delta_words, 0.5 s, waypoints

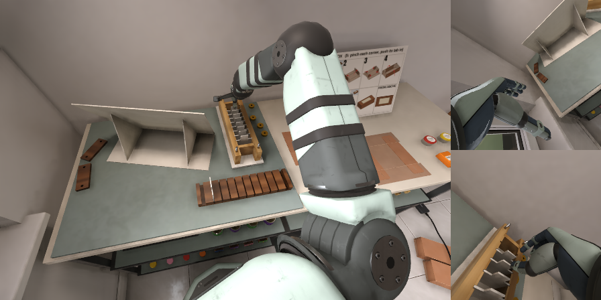R 38 519 636, 0 99 16, -4 -16 99, 14, tips 13 18 105, 13 52 105, 6 36 62, -8 34 55. L -466 322 38, 0 100 -1, 29 -1 -96, 81, tips 13 10 103, 18 -89 104, 3 -89 105, -11 -90 102. Base. Head -31 53. Camera 673, 0 80 60, 100 0 0

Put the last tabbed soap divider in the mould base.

R left 11 up 55 near 103 tipnear 3 cw 32 close 9t500509499i500500500m500500500r500500499 L left 1 down 1 away 1 tipaway 0 B500500500 E500500
